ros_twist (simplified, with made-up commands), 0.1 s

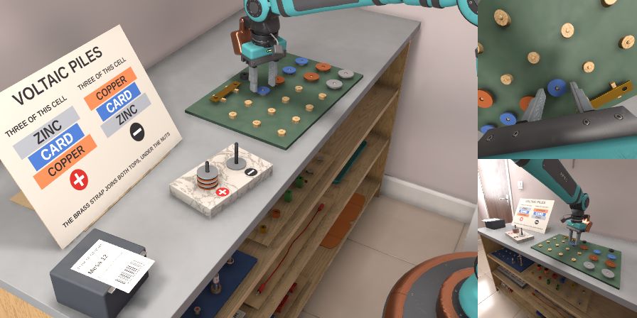R 774 92 39, 0 0 -100, 14 99 0, 49. Camera -182 1039 775, 60 -54 -59, -67 -75 1

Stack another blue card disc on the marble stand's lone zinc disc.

twist: {linear: {x: 0.003, y: 0.001, z: -0.017}, angular: {x: 0.00, y: 0.00, z: 0.00}}
gripper: {position: 0.049}
